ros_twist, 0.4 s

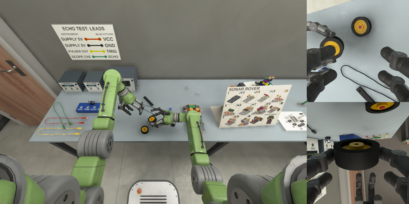R 514 10 913, 20 91 -36, -97 24 5, 50, tips 18 -34 146, 18 32 148, -18 45 147, -18 -45 147. L 523 109 978, -14 -34 -93, 20 91 -37, 57, tips 18 36 146, 18 -37 146, -18 -37 146, -18 37 146. Base. Head 0 52. Camera 109 0 1597, 62 0 -79, 0 -100 0

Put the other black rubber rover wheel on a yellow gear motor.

right_twist: {linear: {x: 0.032, y: -0.102, z: 0.077}, angular: {x: -0.40, y: 0.01, z: 0.06}}
right_gripper: {position: 0.035}
right_thumb: {thumb_x: 0.000, thumb_y: 0.000, thumb_z: 0.000}
right_index: {index_x: 0.000, index_y: 0.000, index_z: 0.000}
right_middle: {middle_x: 0.000, middle_y: 0.000, middle_z: 0.000}
right_ring: {ring_x: 0.000, ring_y: 0.000, ring_z: 0.000}
left_twist: {linear: {x: -0.037, y: -0.048, z: -0.084}, angular: {x: 0.36, y: 0.12, z: 0.73}}
left_gripper: {position: 0.070}
left_thumb: {thumb_x: 0.000, thumb_y: 0.017, thumb_z: 0.000}
left_index: {index_x: 0.000, index_y: -0.015, index_z: 0.000}
left_middle: {middle_x: 0.000, middle_y: -0.015, middle_z: 0.000}
left_ring: {ring_x: 0.000, ring_y: 0.014, ring_z: 0.000}
cmd_vel: {linear: {x: 0.000, y: 0.000}, angular: {z: 0.000}}
head: {pan: 0.00, tilt: 0.00}
